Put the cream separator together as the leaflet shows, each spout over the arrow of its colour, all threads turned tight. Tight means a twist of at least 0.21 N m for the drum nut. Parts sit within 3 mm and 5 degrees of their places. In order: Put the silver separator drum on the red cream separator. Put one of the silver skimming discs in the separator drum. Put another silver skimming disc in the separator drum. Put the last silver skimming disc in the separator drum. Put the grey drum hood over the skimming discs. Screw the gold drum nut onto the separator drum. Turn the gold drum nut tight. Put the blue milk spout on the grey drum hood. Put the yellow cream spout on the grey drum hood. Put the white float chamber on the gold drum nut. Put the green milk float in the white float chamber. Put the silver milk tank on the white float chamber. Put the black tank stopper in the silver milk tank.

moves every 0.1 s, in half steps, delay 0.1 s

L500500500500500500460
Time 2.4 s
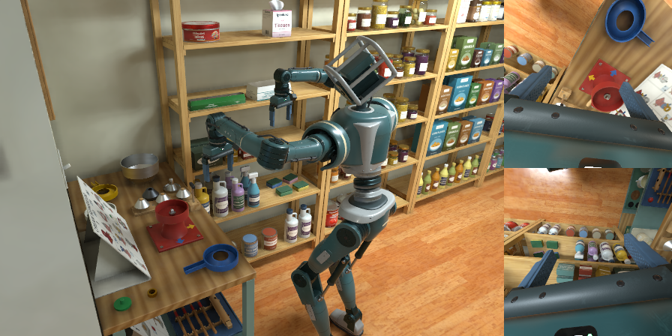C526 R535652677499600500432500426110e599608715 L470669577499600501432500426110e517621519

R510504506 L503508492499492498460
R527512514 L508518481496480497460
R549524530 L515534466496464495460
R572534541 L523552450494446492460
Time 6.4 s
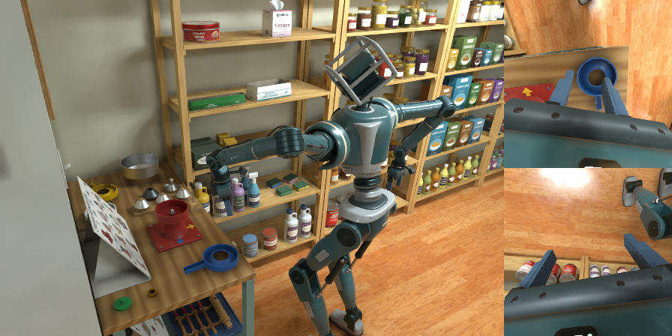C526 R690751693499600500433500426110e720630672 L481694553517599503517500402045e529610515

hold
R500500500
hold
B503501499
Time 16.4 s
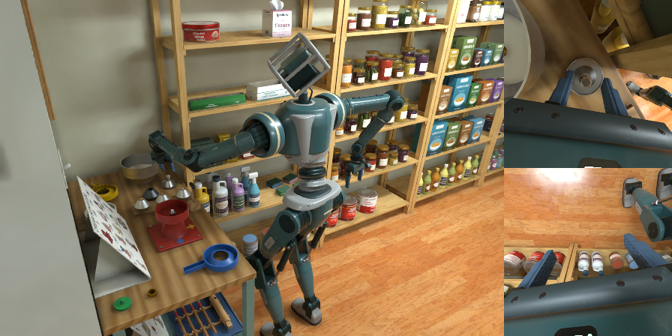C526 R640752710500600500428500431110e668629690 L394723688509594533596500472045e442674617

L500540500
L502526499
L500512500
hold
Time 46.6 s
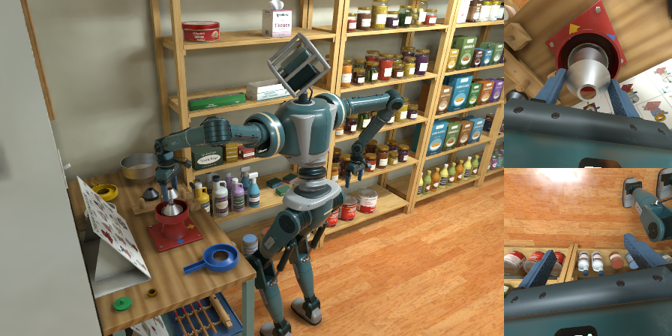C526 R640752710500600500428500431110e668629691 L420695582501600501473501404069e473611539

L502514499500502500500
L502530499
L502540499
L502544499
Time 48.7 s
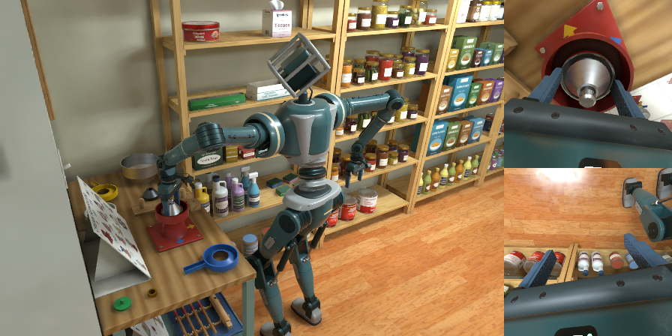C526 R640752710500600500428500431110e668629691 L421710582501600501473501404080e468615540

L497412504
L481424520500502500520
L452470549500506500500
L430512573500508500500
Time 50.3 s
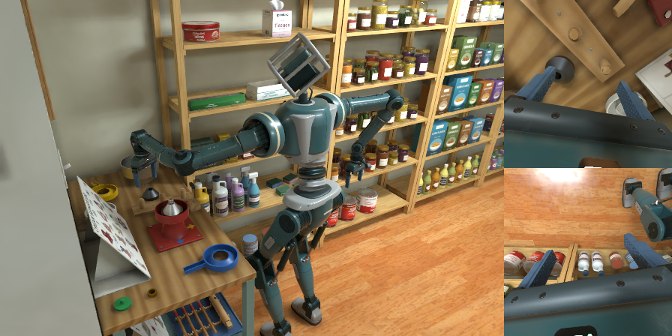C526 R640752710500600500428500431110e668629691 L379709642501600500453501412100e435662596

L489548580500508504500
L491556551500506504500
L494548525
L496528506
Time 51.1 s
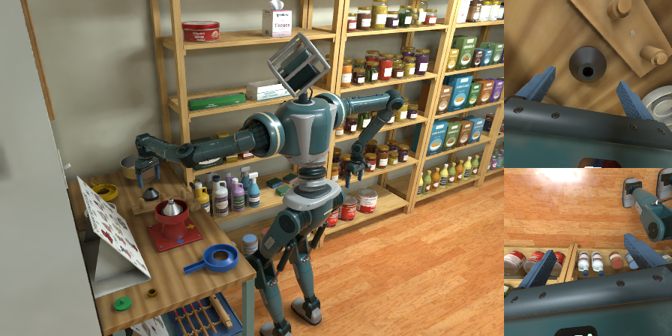C526 R640752710500600500428500431110e668629691 L377722657500600500449500414100e436665611

hold
L497514499
L496530500
L496544502
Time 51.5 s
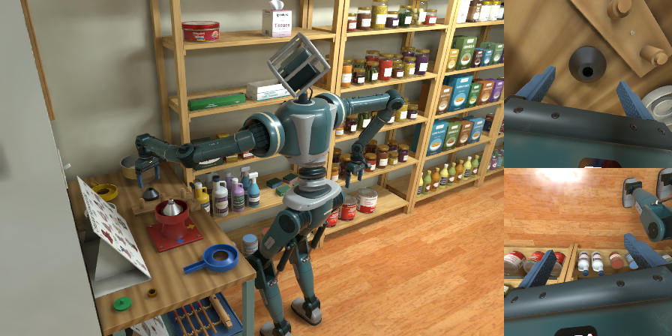C526 R640752710500600500428500431110e668629691 L377723657500600500449500414100e437665611

L498552501
L500556500499500498500
L500552500
L500538500
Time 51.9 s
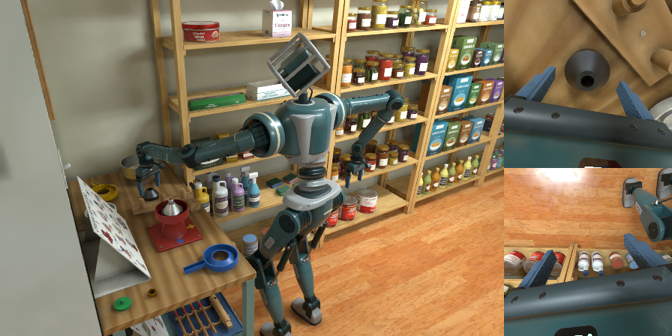C526 R640752710500600500428500431110e668629691 L377735657501600500449500414100e439667618

L500526500
L500514500
hold
hold
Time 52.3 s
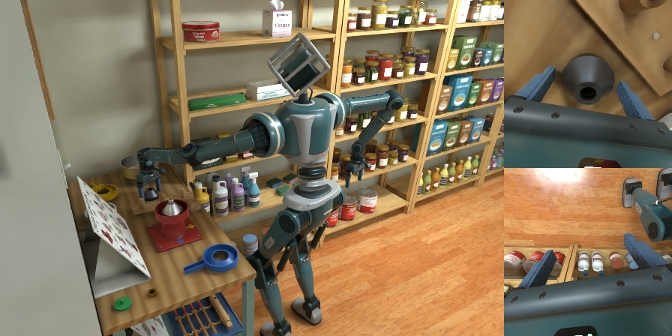C526 R640752710500600500428500431110e668629691 L377740657501600500449500414100e440668621

L500498500500500500468
hold
L500500500
hold
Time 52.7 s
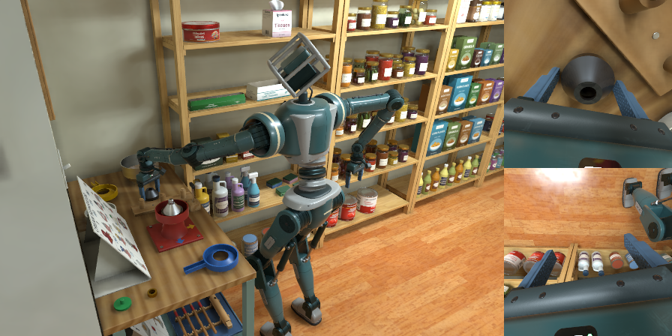C526 R640752710500600500428500431110e668629691 L377740657501600500449500414083e440668621

hold
hold
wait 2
L500482500
L499460498
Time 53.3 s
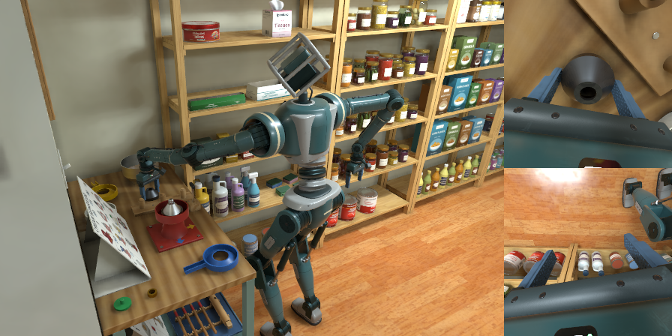C526 R640752710500600500428500431110e668629691 L377738657501600500449500414081e439668619

L504432489
L512410479e481484423
L515400471
L518398467
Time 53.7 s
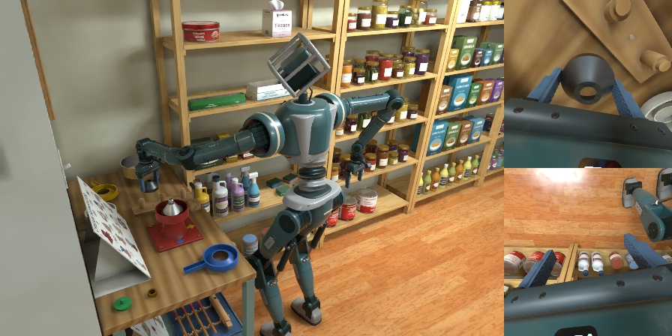C526 R640752710500600500428500431110e668629691 L378724654500600500449500414081e437667609

L521400466502498499500
L523402460
L528408451
L533416443
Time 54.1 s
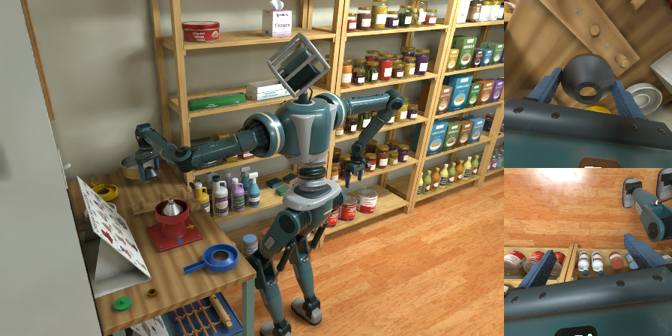C526 R640752710500600500428500431110e668629691 L383703646500600500449500414081e435661595

L538432431
L543444422e515468411
L548460413
L550474410
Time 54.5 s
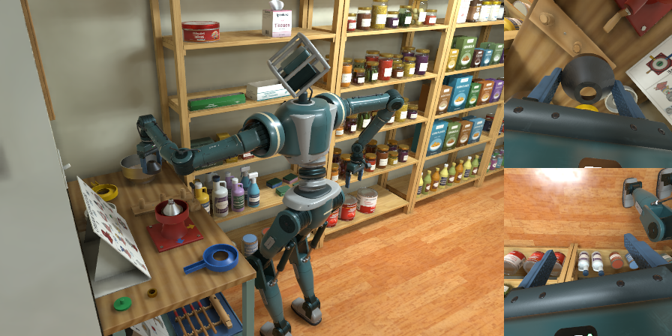C526 R640752710500600500428500431110e668629691 L392690631499600500449500414081e437656578

L551488407
L552494405
L552500405
L553504406
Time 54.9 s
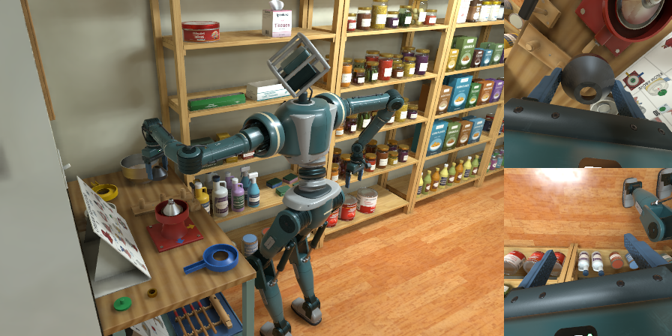C526 R640752710500600500428500431110e668629691 L403688611500600500449499414081e447643555

L553510406e579392438
L552514409
L548518415
L542522425
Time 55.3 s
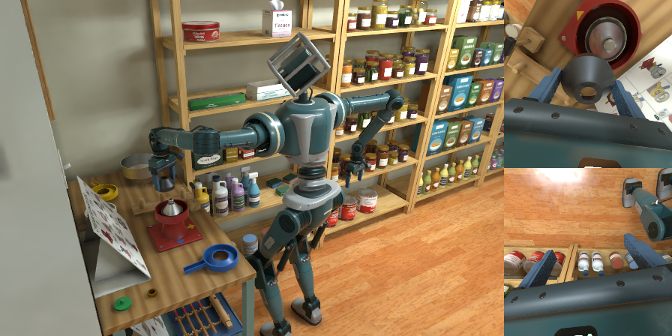C526 R640752710500600500428500431110e668629691 L414691592500600500449500414081e463621541

L530518446
L518510467
L508504485499500498500
hold
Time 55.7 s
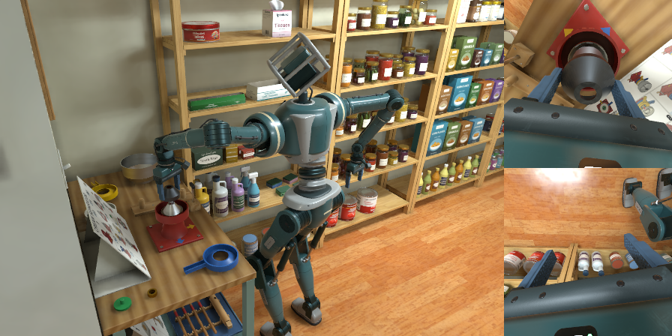C526 R640752710500600500428500431110e668629691 L420694582501600500449500414081e474613537

hold
hold
L500520500
L503542501
L503554501
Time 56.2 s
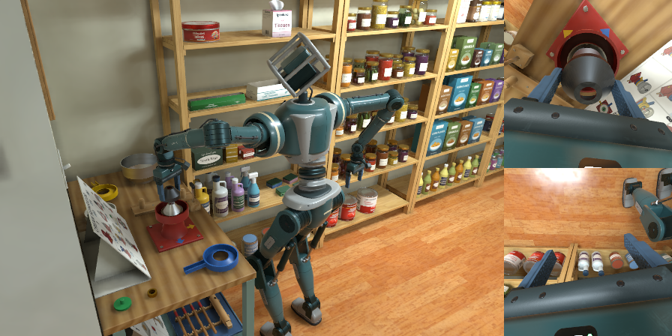C526 R640752710500600500428500431110e668629691 L420696582501600500449500414081e473613538

L503552501
L502546499
L500536500
L500528500
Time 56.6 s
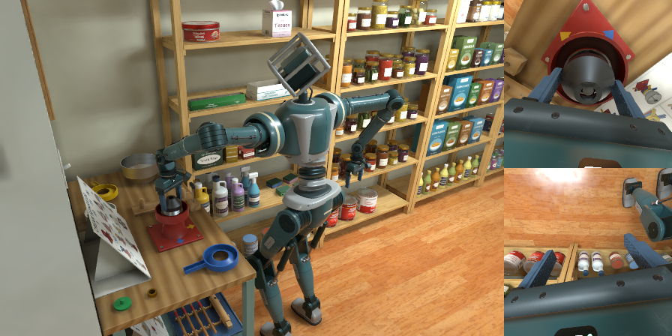C526 R640752710500600500428500431110e668629691 L421707582501600500449500414081e469616539

L500524500
L500514500
hold
hold
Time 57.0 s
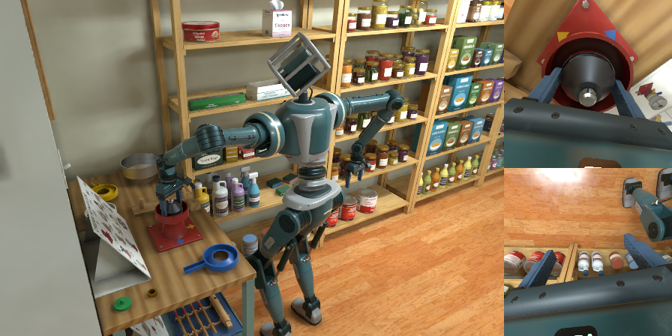C526 R640752710499600500428500431110e668629691 L421711582501600500449500414081e467618540

L502504499502500499510
hold
hold
hold
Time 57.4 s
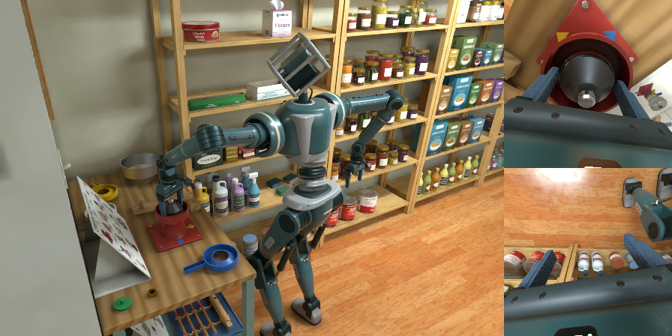C526 R640752710500600500428500431110e668629691 L421712582501600500450500414091e467617540

L501496502
L499482503
L498460501
L499430498
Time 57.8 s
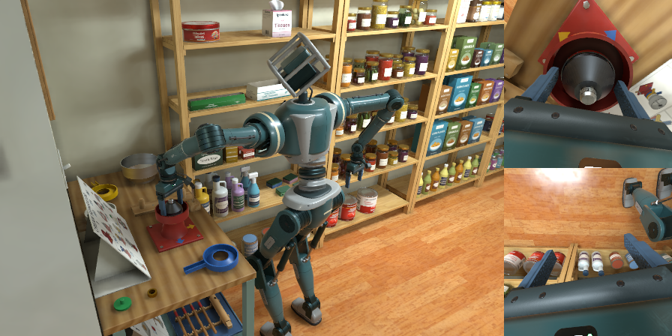C526 R640752710500600500428500431110e668629691 L421709582501600500449501414091e468617539

L498412492500496500461e538478487
L499430461500476500500
L499462428500454500500
L497488404500440500500
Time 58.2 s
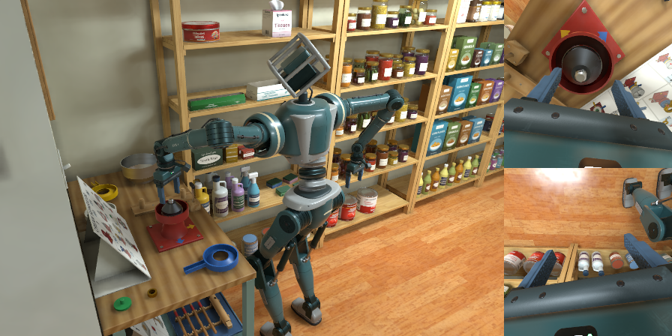C526 R640752710500600500428500431110e668629691 L421695576501600500460500408077e475612537

L497502395498434501500
L497506391498432501500
L496506393498432501500
L496506393500432500500
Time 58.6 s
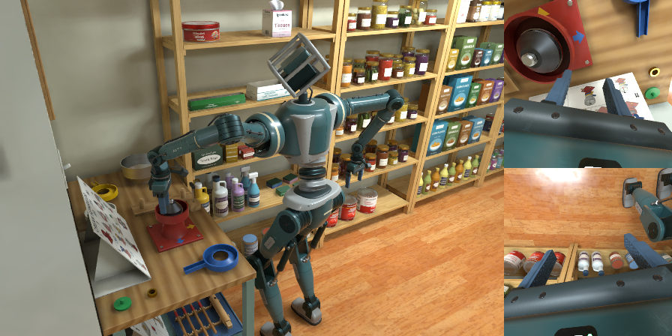C526 R640752710500600500428500431110e668629691 L420695552500600500514500401052e485607535

L498506393500432500500
L498506393498434501500
L496508393497434499500
L496520398497432499500
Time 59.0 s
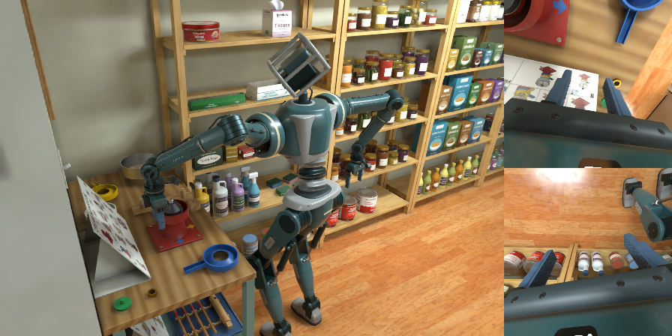C526 R640752710499600500428500431110e668629691 L419696531500600501555501416052e486608534

L496534402498434501500
L498552410498436501500
L498568421498440501500
L498580435496444502500
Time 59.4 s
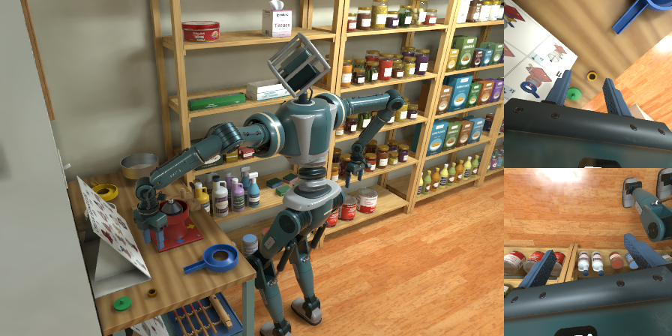C526 R640752710499600500428500431110e668629691 L419705511500600501588500452052e481614534

L498586444496450502500
L497584453498456501500
L496578460498460501500
L495556471498472501500
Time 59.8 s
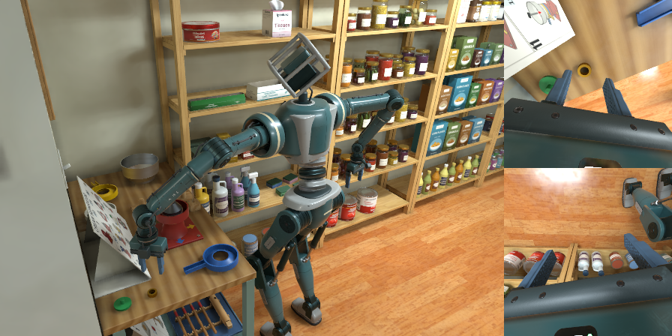C526 R640752710499600500428500431110e668629691 L418723499500600501599500487052e473627534

L496532482498484501500e486540502
L499514489497492499500
hold
hold
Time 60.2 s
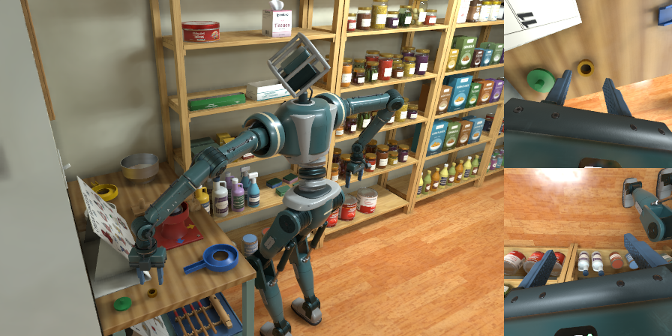C526 R640752710500600500428500431110e668629691 L418729495500600500600500499052e469636535

hold
L498514501
Re500500500 L495526503501502502500e498528501
Re500502500 L492530502e500534500
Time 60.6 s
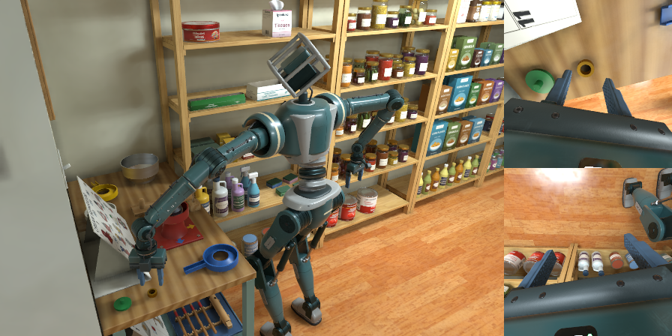C526 R640752710500600500428500431110e668629691 L418731496500600500600500499052e468637536

L496524500e500530500
L496518500e514534496
L499522498e526552490
L501526497e523556493
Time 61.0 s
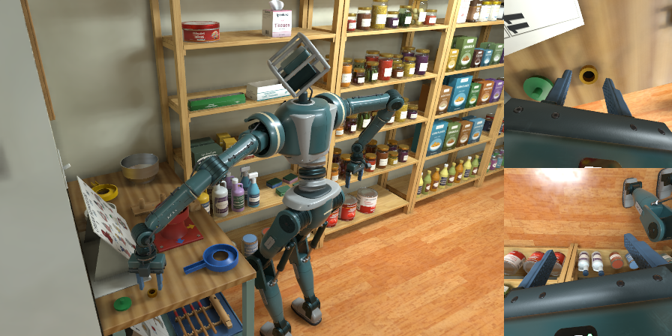C526 R640752710500600500428500431110e668629691 L417736496499600500600501498052e469644535

L502526499e511544499
L500516500e505526502
L500506500
hold
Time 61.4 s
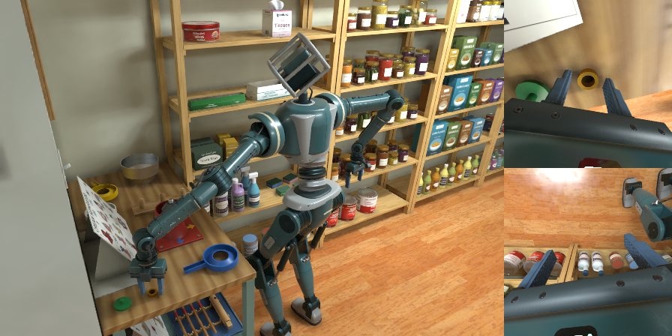C526 R640752710500600500428500431110e668629691 L417741496500600500600500498052e472654535

L500500500500500500467
hold
hold
hold
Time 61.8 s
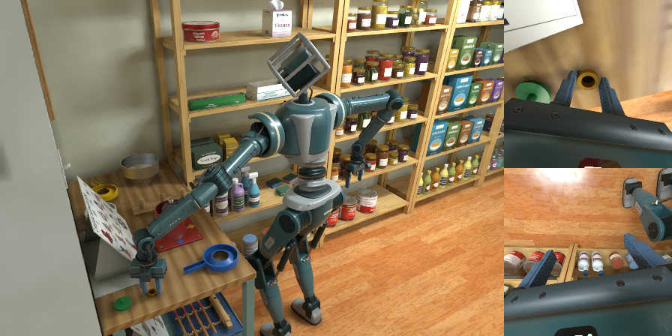C526 R640752710500600500428500431110e668629691 L417741496500600500600500498033e472654535

hold
hold
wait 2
L500482500
L501460502e519474484
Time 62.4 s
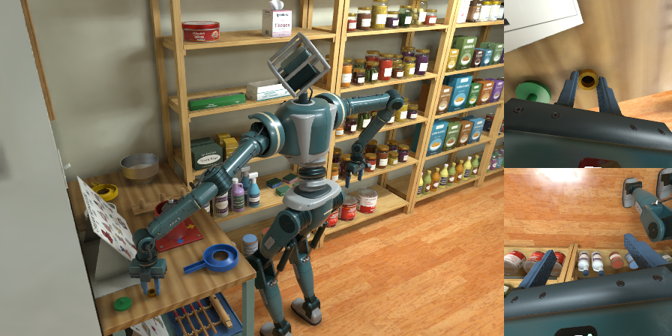C526 R640752710500600500428500431110e668629691 L417741496500600500600500498031e472654535

L501432502e530462479
L501408502500498500500e529446477
L501396506500496500500
L502396514502496499500
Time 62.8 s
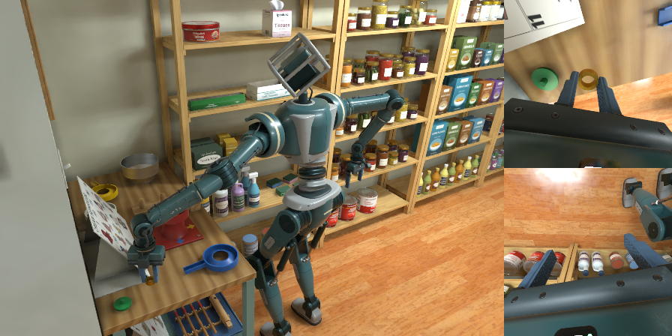C526 R640752710500600500428500431110e668629691 L417724496499600500600501499031e478645531

L502400528502494499500
L503408545502490499500e529442491
L503424567500486500500
L504440584500484500500
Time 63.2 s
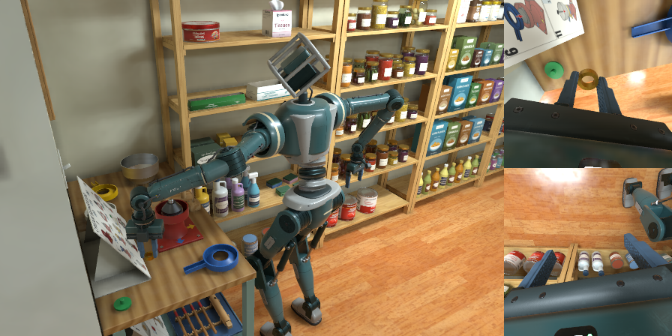C526 R640752710500600500428500431110e668629691 L417703503499600500600501504031e485632528

L505460595502484499500
L505478604502482499500
L505490608502482499500
L505494608501482502500
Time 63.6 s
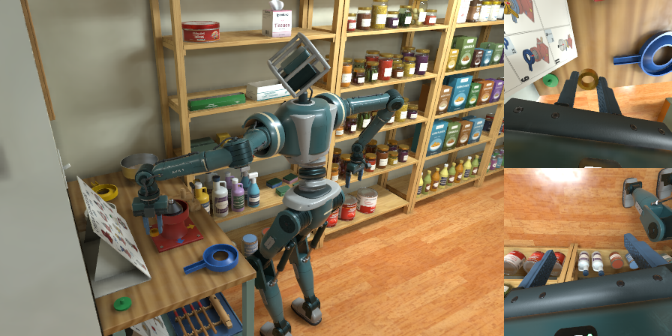C526 R640752710500600500428500431110e668629691 L418695527500600499598500518031e491623528

L505496608501482502500
L505498608503482501500
L505498608502482499500
L505498608502482499500e472506507
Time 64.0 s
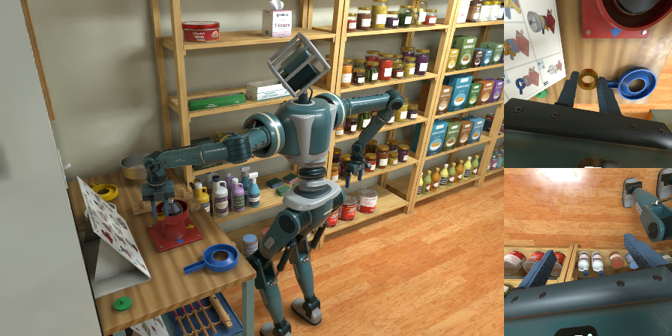C526 R640752710500600500428500431110e668629691 L419694550499600500595501531031e488620529

L505496608500482500500
L504496607501482502500
L504496602500482500500
L503496591500484500500
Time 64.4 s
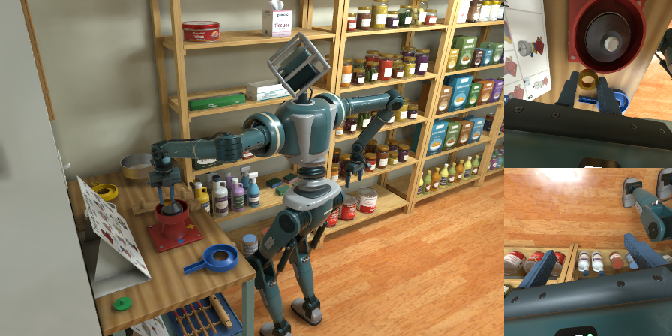C526 R640752710500600500428500431110e668629691 L420693570499600500591501542031e483622531

L502498565500488500500
L502498541
L502498519503498501500
hold
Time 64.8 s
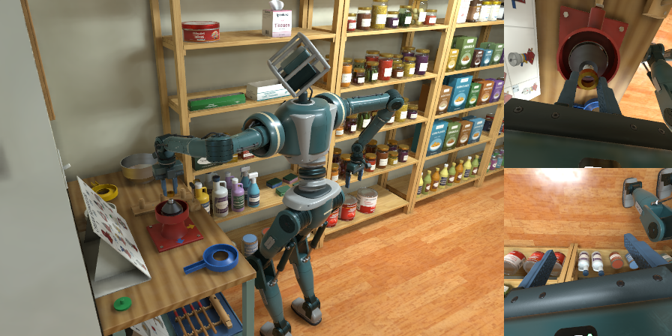C526 R640752710500600500428500431110e668629691 L421693583499600500588501548031e475623533

hold
hold
L498512496
L497522495
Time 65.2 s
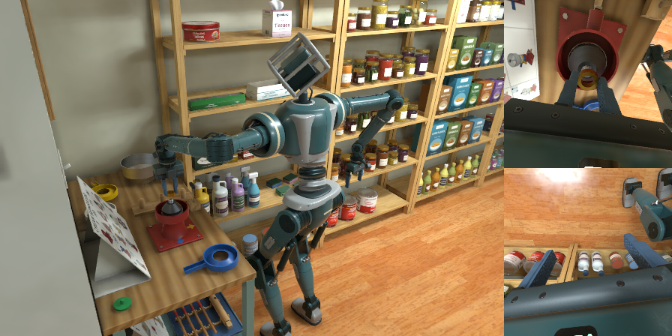C526 R640752710500600500428500431110e668629691 L421694582499600500588501548031e475623533

L498526496
L500526500
L500522500
L500518500
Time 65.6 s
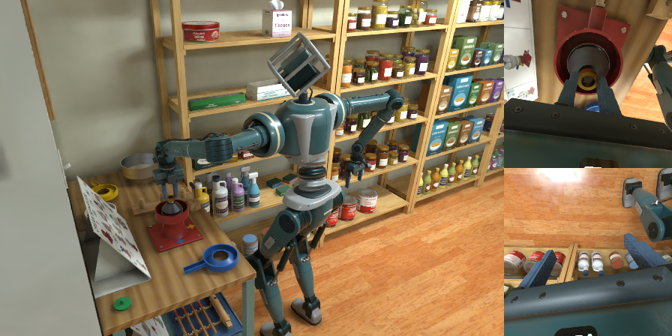C526 R640752710500600500428500431110e668629691 L420699582499600500588501548031e474624534

L500510500
hold
hold
L500508500497546499500
L500508500497592499500e499508498
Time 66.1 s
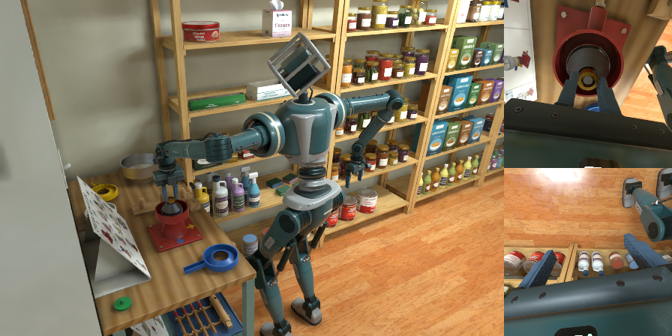C526 R641752710499600500428500431110e668629691 L420700582499600500589501545031e474624534

L500508500500610500500e503510496
L500506500499614498500
L500506500499614498500
L500506500499614498500
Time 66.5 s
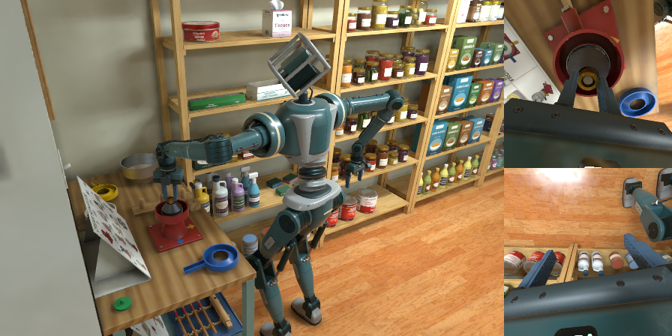C526 R641752710499600500428500431110e668629691 L420700582499600500597501478031e474625534

L500506500499614498500
L500506500499614498500e501508497
L500506500499614498500
L500506500499614498500
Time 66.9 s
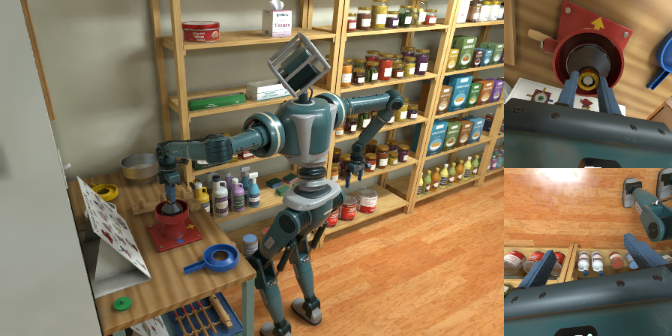C526 R640752710499600500428500431110e668629691 L420700582498600501540501409031e474626533

L500506500499614498500
L500506500497614499500e496504502
L500506500497614499500
L500506500497614499500
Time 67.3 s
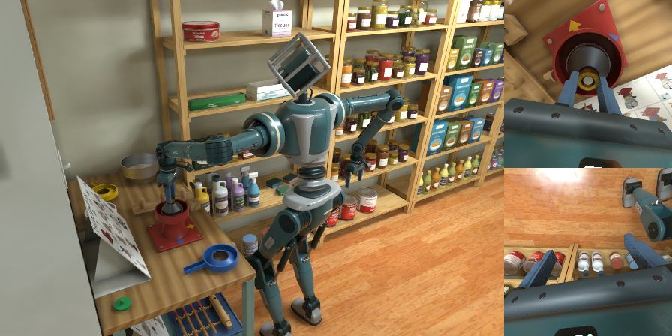C526 R641752710499600500428500431110e668629691 L420700582498600501470500405031e474626533

L500506500499614498500e496506502
L500506500499614498500
L500506500499614498500
L500504500498614501500e501508497
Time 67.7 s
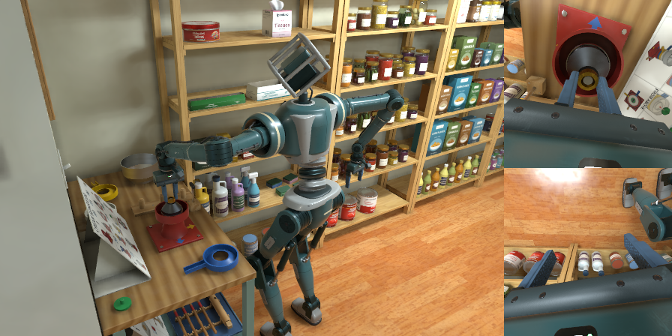C526 R640752710499600500428500431110e668629691 L420700582499600501405500468031e474626533

L500504500498614501500
L500504500499614498500
L500504500499614498500
L500504500500614500500
